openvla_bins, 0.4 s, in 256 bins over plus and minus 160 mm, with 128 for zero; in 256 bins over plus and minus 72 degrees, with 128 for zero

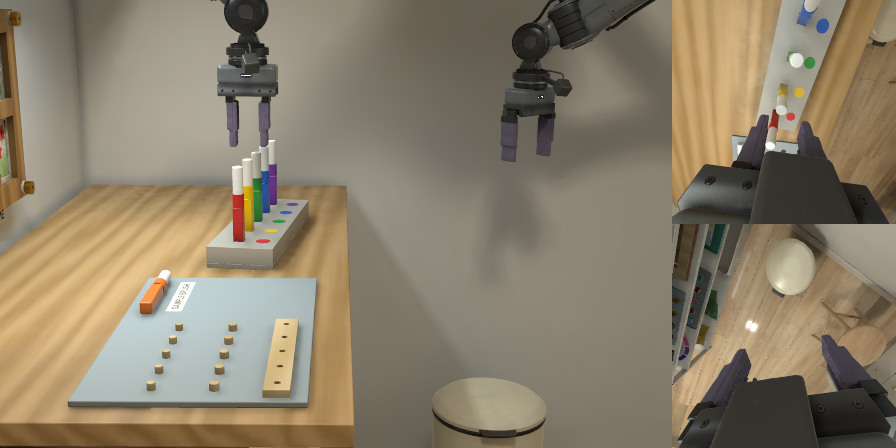R 366 -138 1752, -1 97 24, 77 -15 62, 94. L -146 -143 1530, -1 97 25, 100 2 -4, 40. Base. Camera 437, 0 -97 -25

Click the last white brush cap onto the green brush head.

128 128 128 128 128 128 255 127 143 109 128 113 124 108 128 128 128
